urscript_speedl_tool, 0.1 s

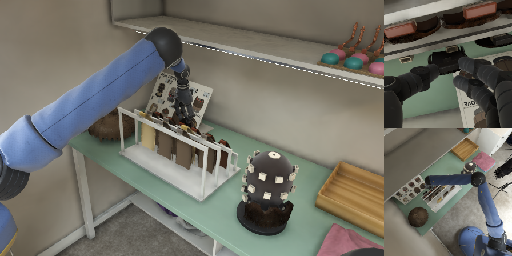R -1 679 1378, 10 98 17, -57 -9 82, 23, tips 0 -24 176, 15 24 178, -15 19 177. Base. Camera 850, 2 47 88, 100 -5 0

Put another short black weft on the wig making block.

speedl(in_tool([-0.107, -0.154, -0.102, 0.03, -0.39, -0.79]), a=5)
rq_move(243)
set_thumb([0.000, 0.000, 0.000])
set_index([0.000, 0.000, 0.000])
set_middle([0.000, 0.000, 0.000])
set_base([0.000, 0.000, 0.00])
